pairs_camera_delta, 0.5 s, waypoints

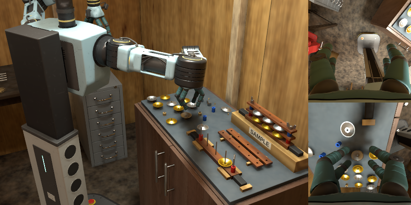R 150 4 1464, 3 88 47, -91 21 -34, 40, tips 18 -28 131, 19 28 131, -19 28 131, -19 -28 131. L -275 -332 1660, 2 88 48, 81 27 -52, 112, tips 19 66 131, 19 -66 131, -19 -66 131, -19 66 131. Base. Camera 831, -2 -88 -48

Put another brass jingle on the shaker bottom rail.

R: position x=-38 y=-25 z=+111 rotation rx=+0.9 ry=-0.1 rz=+0.2 grip=+1 thumb thumb_x=+1 thumb_y=-1 thumb_z=+0 index index_x=+0 index_y=+0 index_z=+1 middle middle_x=+0 middle_y=+0 middle_z=+0 ring ring_x=+0 ring_y=+0 ring_z=+0 | L: position x=-1 y=+0 z=+1 rotation rx=-0.1 ry=+0.0 rz=-0.1 | base forward=+0 left=+0 turn_left=+0.0
